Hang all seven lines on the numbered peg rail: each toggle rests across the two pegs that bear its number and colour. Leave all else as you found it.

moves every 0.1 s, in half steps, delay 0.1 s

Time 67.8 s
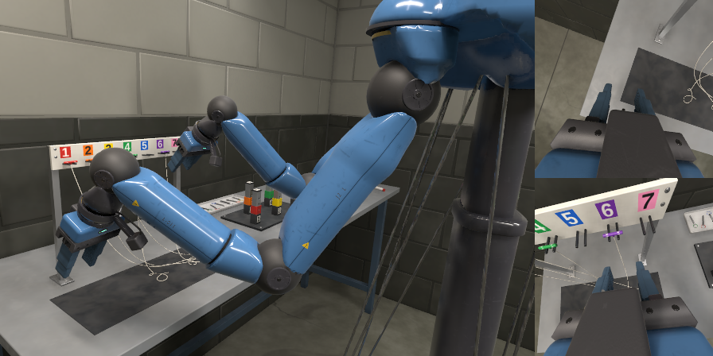C513 R440552499444573540559500581043e531561486 L411583404455586522545500589043e506573396

R563532589494504489500
R560530590494504491500
R556528593494506493500
R554526593496508493500
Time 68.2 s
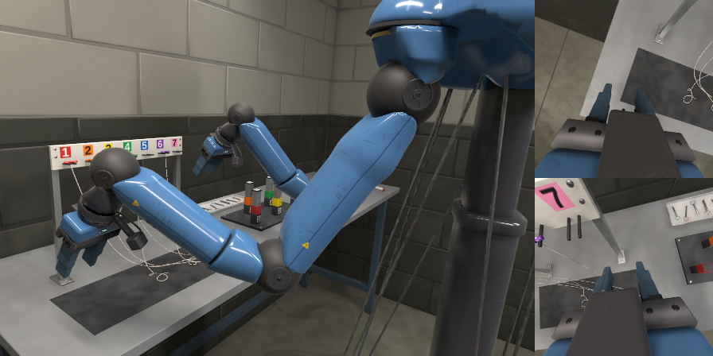C513 R453559518450578537561501579043e538569497 L411583404455586522545500589043e506573396

R549522596499508494500
R545518599499510496500
R542514602500510498500
R542508602500512500500
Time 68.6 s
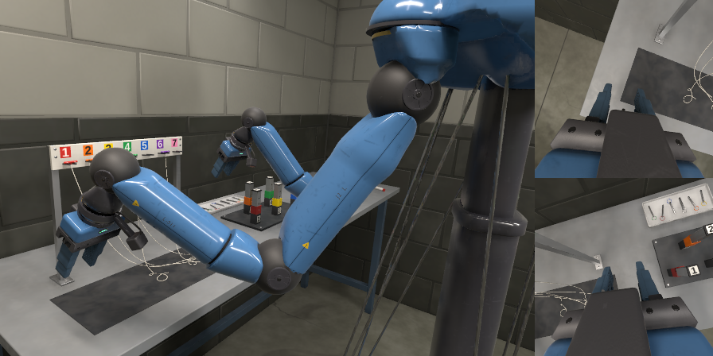C513 R464564540456581539566500575043e545573506 L411583404455586522545500589043e506573396

R542504602500512500500
R544500601500512500500
R547496600500512498500
R549494598500512498500
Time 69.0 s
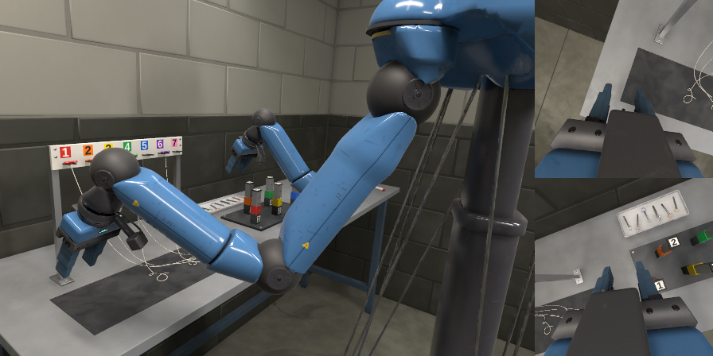C513 R474565562459581542572500569043e550574515 L411583404455586522545500589043e506573396

R551494598498512498500
R555496597498512498500
R556498594497512496500
R558500592497512496500
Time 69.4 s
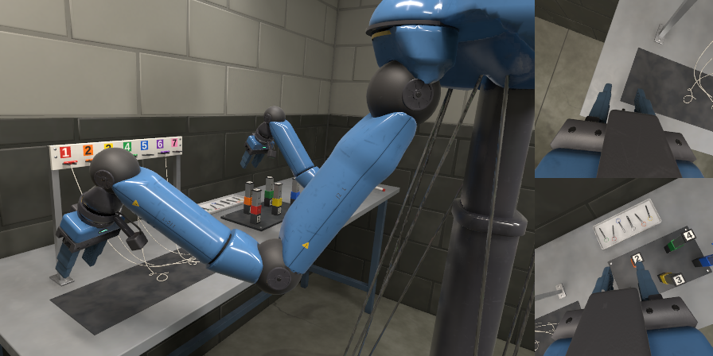C513 R486564584464582544578500563043e553573525 L411583404455586522545500589043e506573396

R560504592495510497500
R562508589495510495500
R565512587495512495500
R567516584493512495500
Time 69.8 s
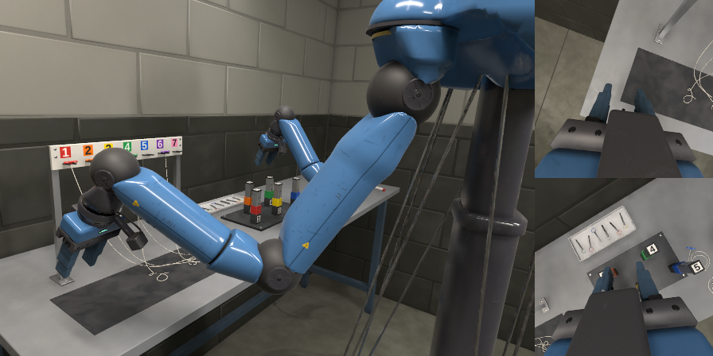C513 R499565604470585544583500556043e556571535 L411583404455586522545500589043e506573396

R568522582493512495500
R568524582493510495500
R569530578492510493500
R571536575491510494500
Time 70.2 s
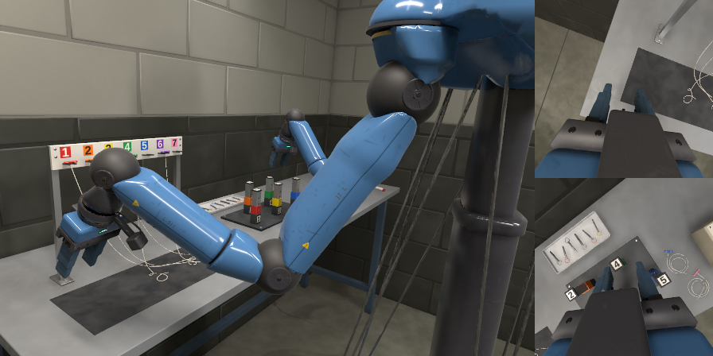C513 R515571622477589540587500549043e562569545 L411583404455586522545500589043e506573396

R570542571491510496500
R569548567491510494500
R566554564491510494500
R564560562491510496500
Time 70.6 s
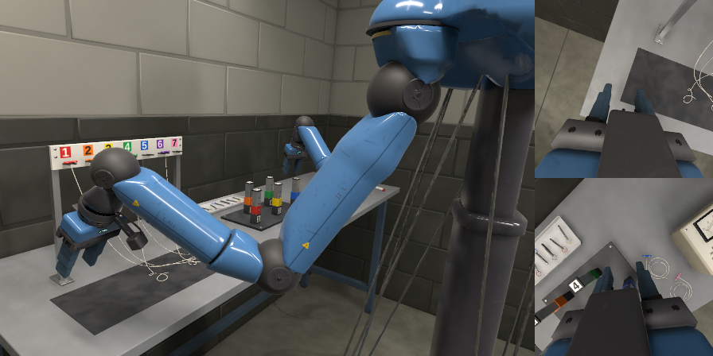C513 R530581637484592534591500542043e568566552 L411583404455586522545500589043e506573396

R558568553491510496500
R548572545491508496500
R533572530
R518562517498504498500
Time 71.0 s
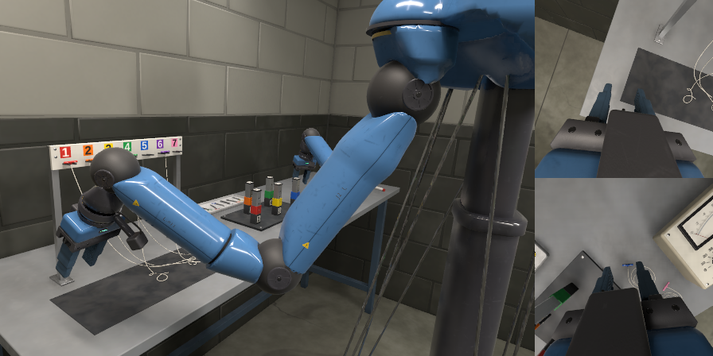C513 R542596648488595528593501537043e573563558 L411583404455586522545500589043e506573396

R506542507
R498522502 L500500498
R498510498
hold
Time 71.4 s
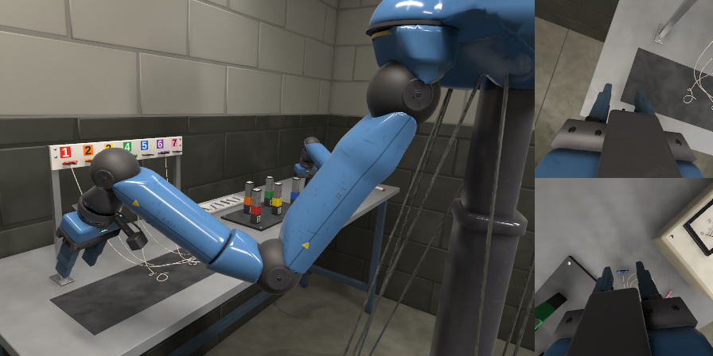C513 R543605650489595528594500535043e574563559 L411583404455587522545500589043e506573396

hold
hold
R497524495500498498500
R494546491
R494552493
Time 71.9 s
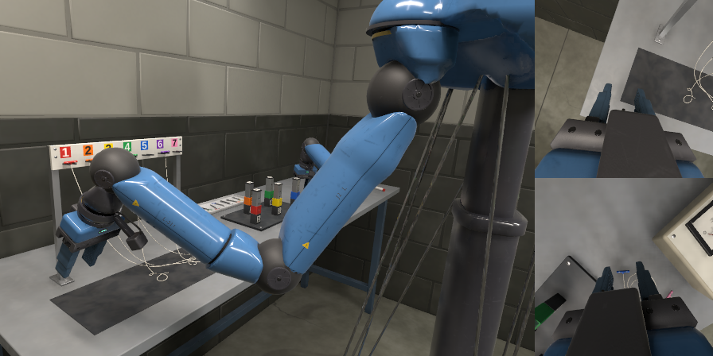C513 R543607649490596528593500536043e574563558 L411583404455586522545500589043e506573396

R497542496
R499530496
R500516498
R500506500
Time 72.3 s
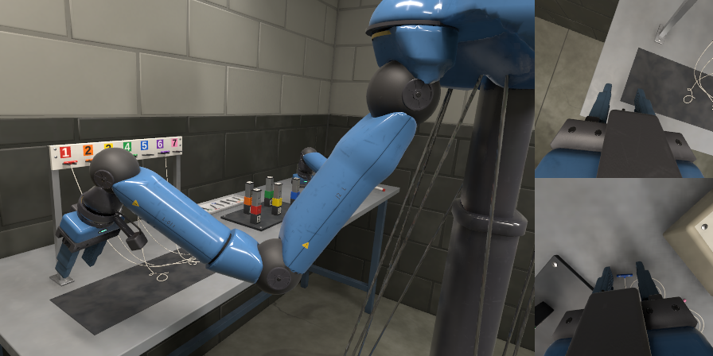C513 R542616648490596527593500536043e574565556 L411583404455587522545500589043e506573396

hold
hold
R500504500498500500481
hold
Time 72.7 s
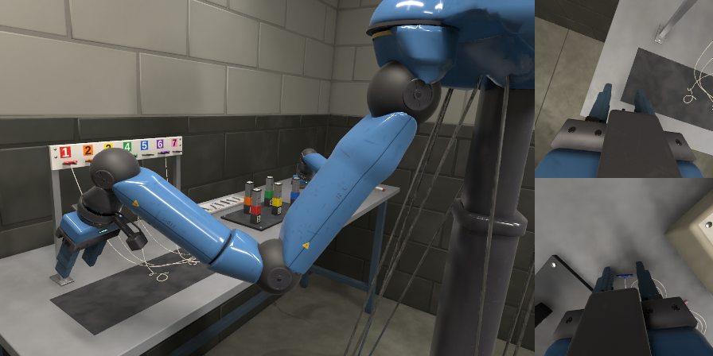C513 R542617648490596527593500536043e574565556 L411583404455586522545500589043e506573396

hold
hold
hold
hold
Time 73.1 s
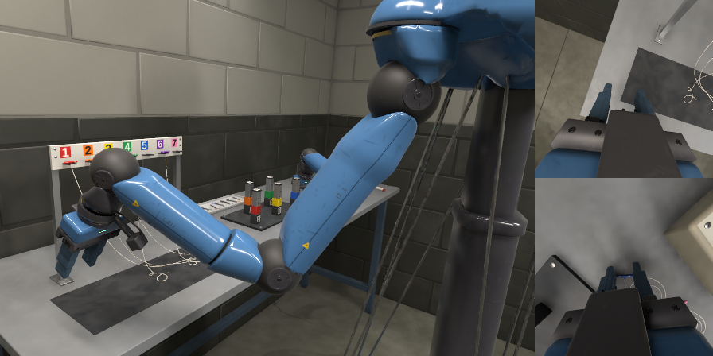C513 R542617648489596527593500536029e574564557 L411583404455586522545500589043e506573396

hold
hold
R509486494500498500494
R521470485502494500500
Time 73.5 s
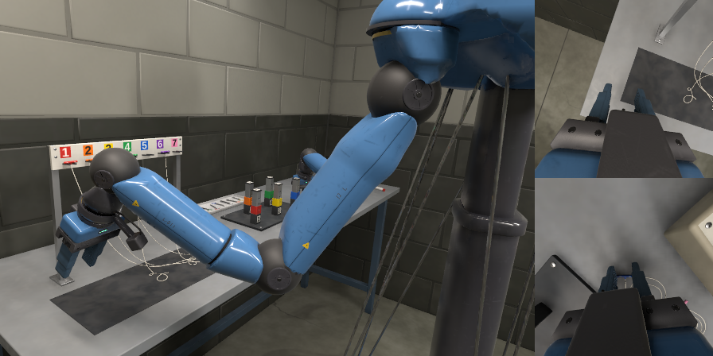C513 R542617648490596527593500536029e574564557 L411583404455586522545500589043e506573396

R539456471504490501500
R554450454505486503500
R558448437505484503500
R554452425507482503500
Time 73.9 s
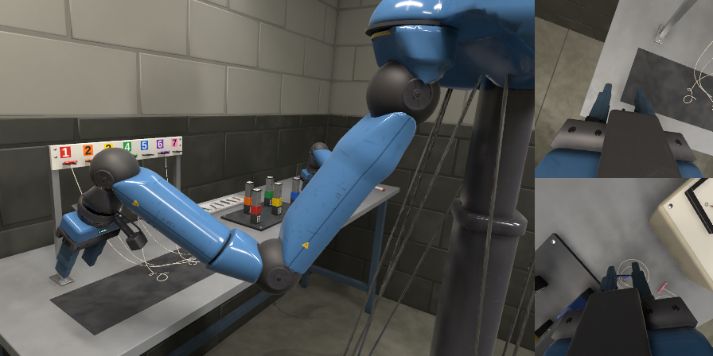C513 R551607640486595529590500544029e579571550 L411583404455587522545500589043e506573396

R540456416507482503500
R524460407505480503500
R504464403505480505500
R487468400505482505500
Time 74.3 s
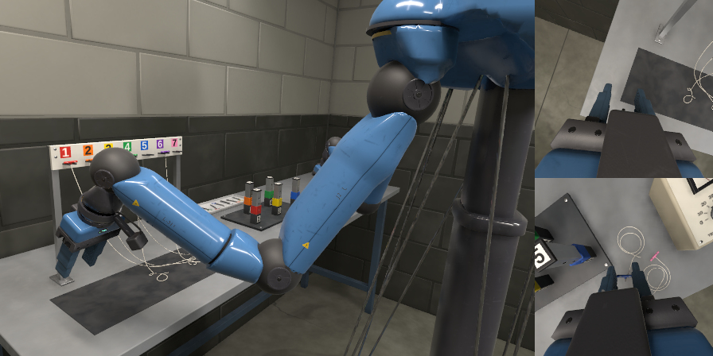C513 R558598623480593532584499555029e585579535 L411583404455586522545500589043e506573396

R471474400505484503500
R459478402503484504500
R452482406503484505500
R446484407503486505500
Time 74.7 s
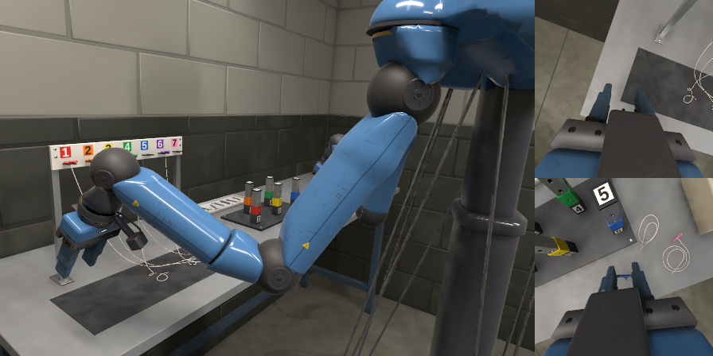C513 R552592599473590533575499566029e587585520 L411583404455586522545500589043e506573396

R442484408503488505500
R438486411503488504500
R435486413503488504500
R431486414501488506500
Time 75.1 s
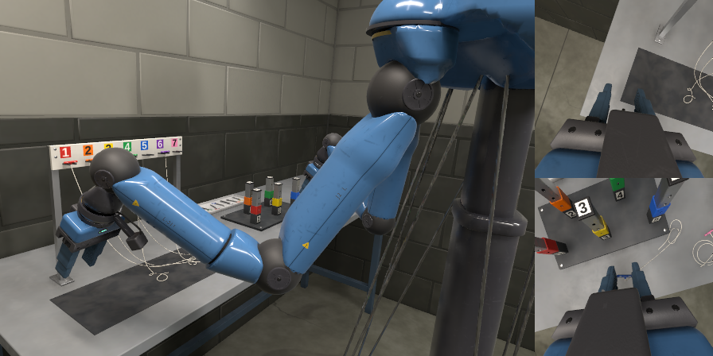C513 R539589580467589533569499572029e589586507 L411583404455586522545500589043e506573396

R430486417501488506500
R428486419503490505500
R426486419503490505500
R426486419501490506500
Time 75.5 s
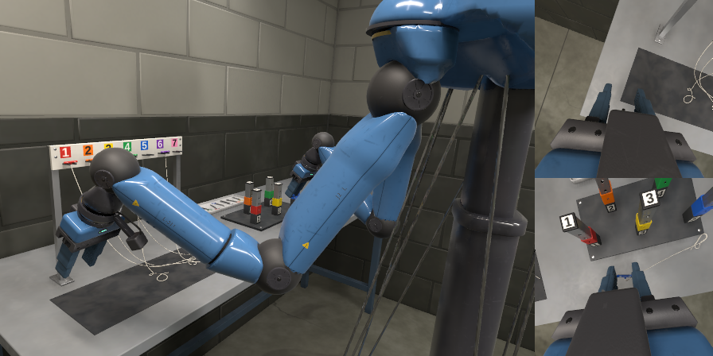C513 R523585562462587532563499577029e590587502 L411583404455587522545500589043e506573396

R424484422501492504500
R424484422501492504500
R423482422501492506500
R421480425503494505500
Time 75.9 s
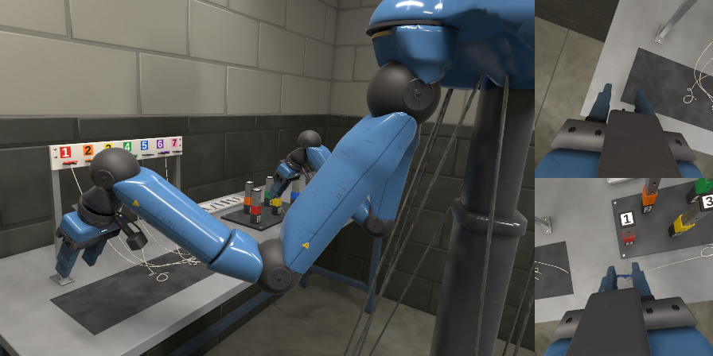C513 R507582545458585531559499581029e586587503 L411583404455587522545500589043e506573396

R419476427503494505500
R420474429501494506500
R420470431501494506500
R421468433503496505500
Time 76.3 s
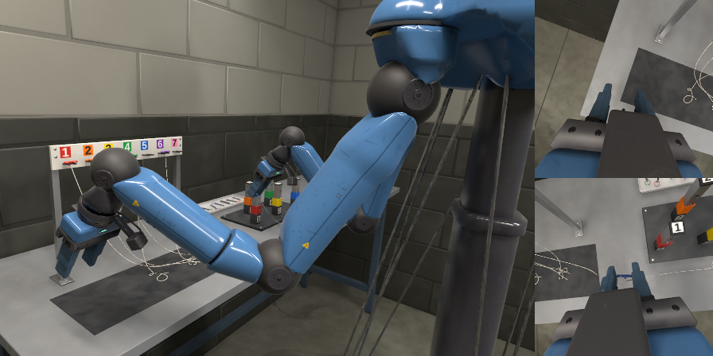C513 R492578531454583532556499583029e575585503 L411583404455587522545500589043e506573396

R421464435503498505500
R421460437504498507500
R422458441504500507500
R421454443504502507500
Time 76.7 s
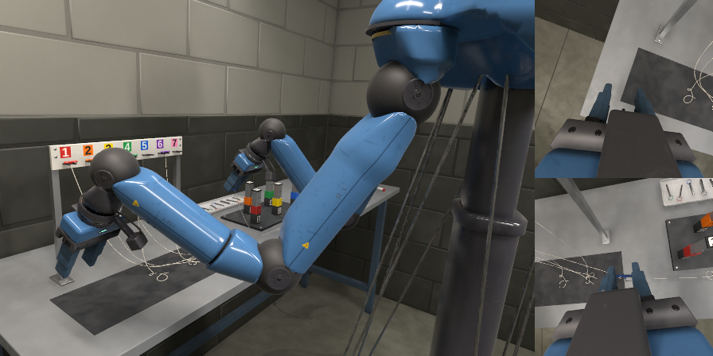C513 R472569515449579534554499584029e559580499 L411583404455587522545500589043e506573396

R422450447504502509500
R422448449506502511500
R420446449506502511500
R420446451507504513500
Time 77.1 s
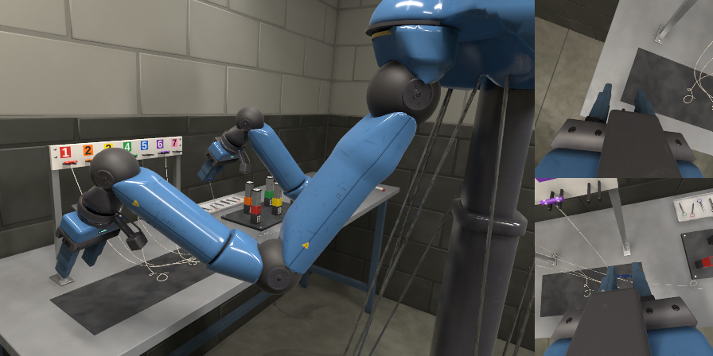C513 R454558504445575538556499583029e543572492 L411583404455587522545500589043e506573396

R420446451510504516500
R420448451512502518500
R420446457512500518500
R425448465512500518500
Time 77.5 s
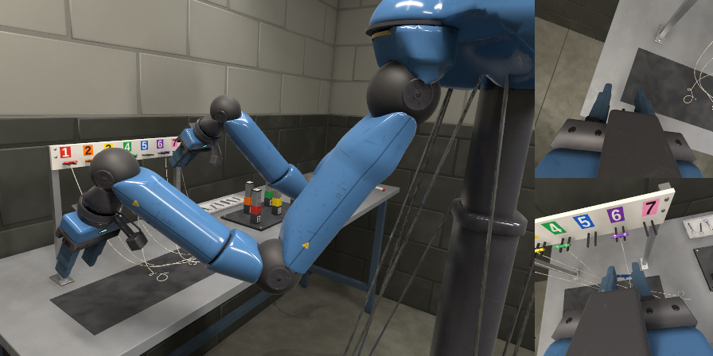C513 R436547493439565545559499581029e532561484 L411583404455587522545500589043e506573396

R442458475509500514500
R460470486506500509500
R481484496503500505500
R494494499
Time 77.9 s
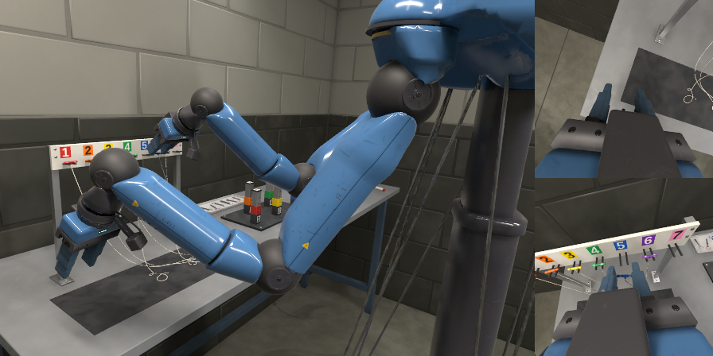C513 R424538488434557549559499581029e525553479 L411583404455587522545500589043e506573396

hold
hold
hold
hold
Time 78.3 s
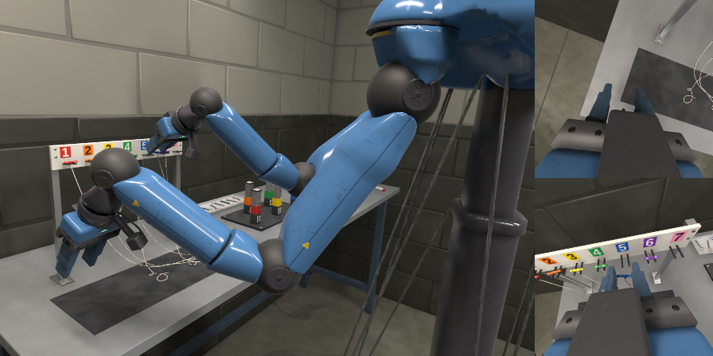C513 R424538488433556549559500581029e525552479 L411583404455586522545500589043e506573396

hold
hold
hold
hold
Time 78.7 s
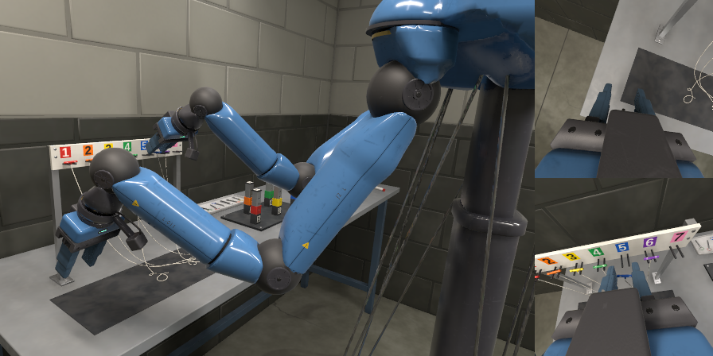C513 R424538488433556549559500581029e525552479 L411583404455586522545500589043e506573396

hold
hold
hold
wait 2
R484502513
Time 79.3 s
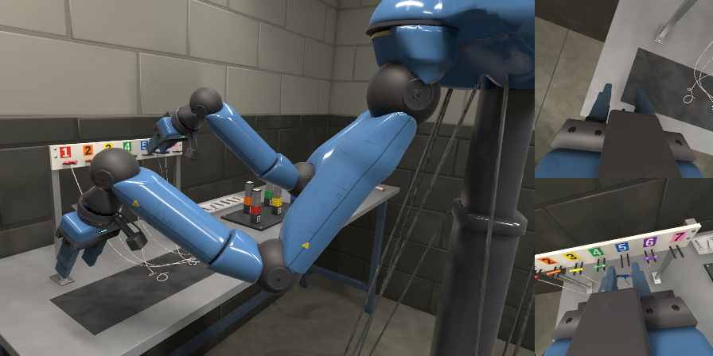C513 R424538488433556549559500581029e525552479 L411583404455586522545500589043e506573396

R471504527
R469504527
R477504519
R486504511
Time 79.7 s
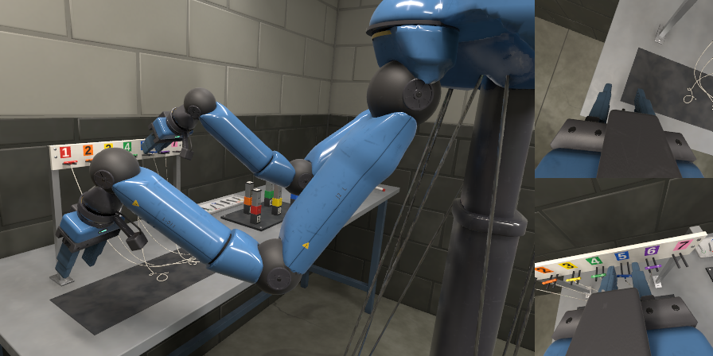C513 R419539493434556549559500581029e522550481 L411583404455586522545500589043e506573396

R495504503500498500514
R500502500
hold
hold
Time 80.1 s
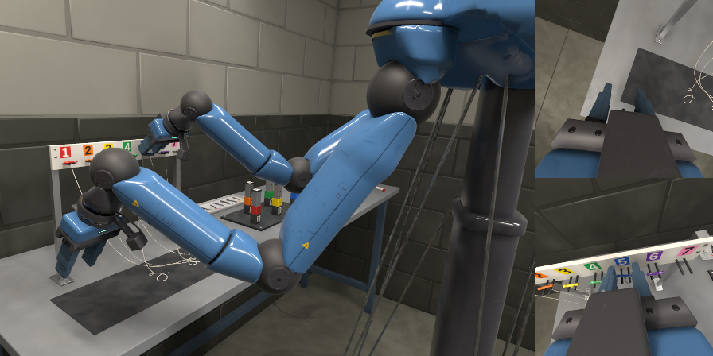C513 R417540494433556549559500581029e522550482 L411583404455586522545500589043e506573396

hold
hold
hold
hold
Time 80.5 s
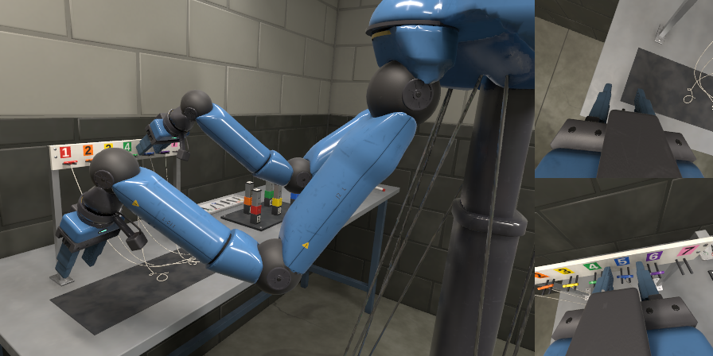C513 R417540494433556549558500581043e522550482 L411583404455587522545500589043e506573396

hold
hold
hold
hold
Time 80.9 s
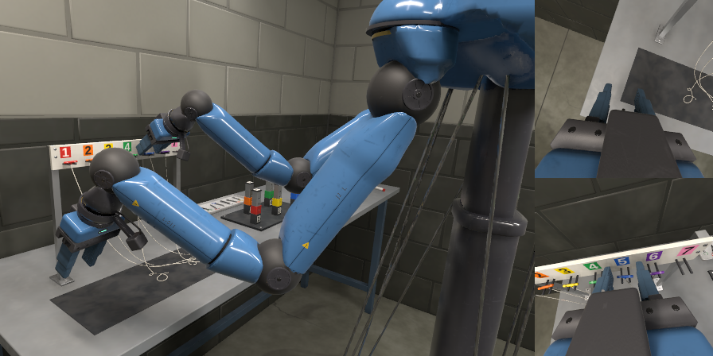C513 R417540494433556549558500581043e522550482 L411583404455586522545500589043e506573396

hold
hold
hold
hold
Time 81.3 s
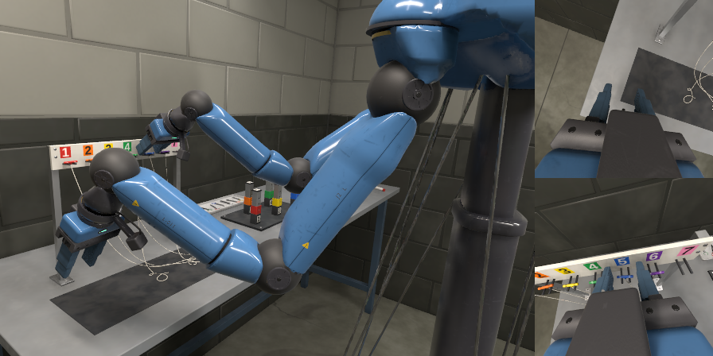C513 R417540494433556549558500581043e522550482 L411583404455586522545500589043e506573396

hold
hold
R518498488
R537500480498502500500
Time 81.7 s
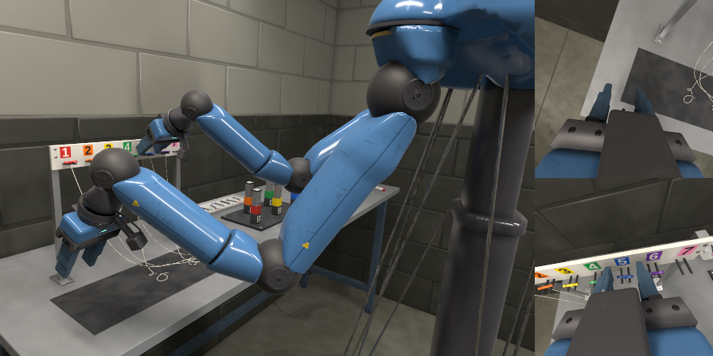C513 R417540494433556549558500581043e522550482 L411583404455586522545500589043e506573396

R558516496495510497500
R574534521492520491500
R579548545489526488500
R575554564489530486500
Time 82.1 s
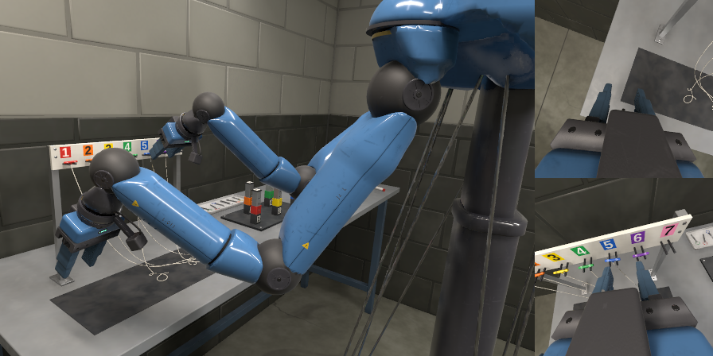C513 R429543494438560551564501577043e527556481 L411583404455586522545500589043e506573396

R569556576489530488500
R564554581490530490500
R557550586488530490500
R551546589488532492500
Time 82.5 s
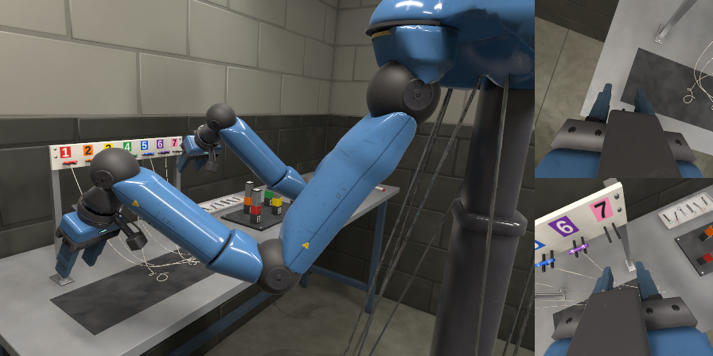C513 R444555509455569557579501561043e533563488 L411583404455587522545500589043e506573396

R540540596490532492500
R531532602492532493500
R522524606493532495500
R514516607493530497500
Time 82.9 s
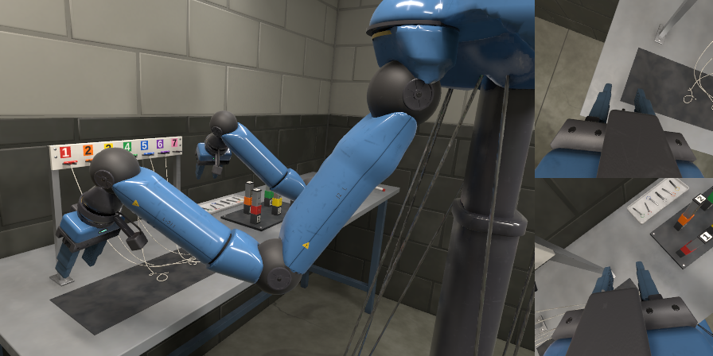C513 R454564529473575560591501541043e535566497 L411583404455586522545500589043e506573396

R512508608496530499500
R512504606498532498500
R514500605498532500500
R516498607498532500500
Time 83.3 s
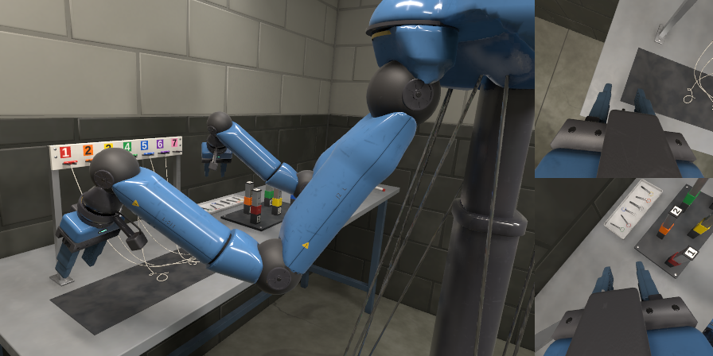C513 R457567553489578562598500518043e531562508 L411583404455586522545500589043e506573396

R522500606498532500500
R530498604498534500500
R537498601498534500500
R543500597498534500500
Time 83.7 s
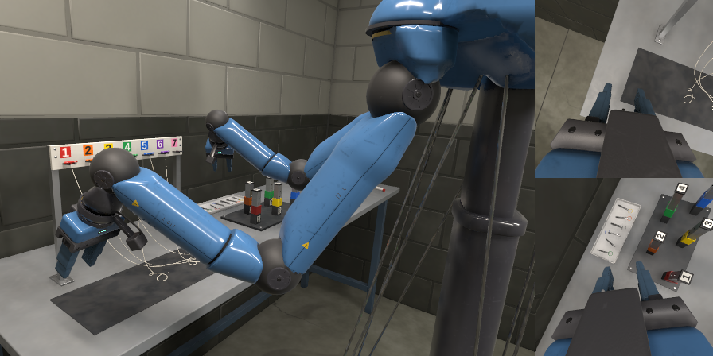C513 R462567577505579561600500492043e528556520 L411583404455586522545500589043e506573396

R551502596496534501500
R556502593496534501500
R560504590498534500500
R563506587498534500500
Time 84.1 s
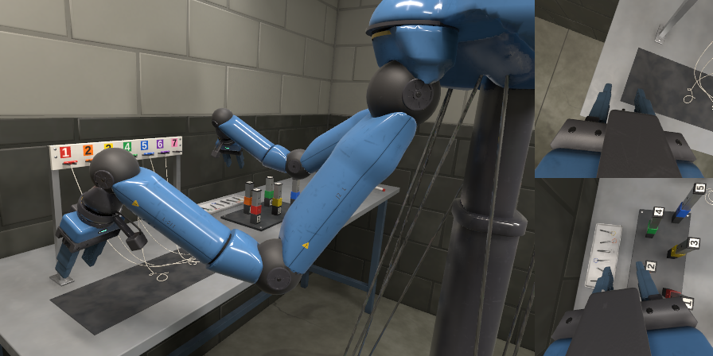C513 R473567598520581555594500466043e527550532 L411583404455586522545500589043e506573396

R568508582498534502500
R572510579498534502500
R573512577496536503500
R577512574496536503500
